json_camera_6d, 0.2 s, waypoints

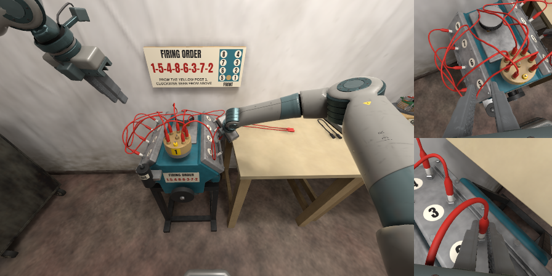R 83 -2 822, -11 31 95, 50 84 -21, 14. L -294 -132 470, 11 38 92, 98 14 -17, 25. Base. Head 0 40. Camera 571, 0 -76 -65
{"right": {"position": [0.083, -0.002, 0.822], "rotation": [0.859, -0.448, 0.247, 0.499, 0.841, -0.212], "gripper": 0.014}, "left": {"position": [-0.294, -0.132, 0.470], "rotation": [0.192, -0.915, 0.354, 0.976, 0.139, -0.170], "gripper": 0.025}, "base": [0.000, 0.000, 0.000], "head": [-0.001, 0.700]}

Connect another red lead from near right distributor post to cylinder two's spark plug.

{"right": {"position": [0.065, 0.012, 0.831], "rotation": [0.853, -0.433, 0.293, 0.499, 0.840, -0.212], "gripper": 0.001}, "left": {"position": [-0.294, -0.133, 0.470], "rotation": [0.192, -0.915, 0.355, 0.976, 0.139, -0.171], "gripper": 0.025}, "base": [0.000, 0.000, -0.002], "head": [0.000, 0.699]}
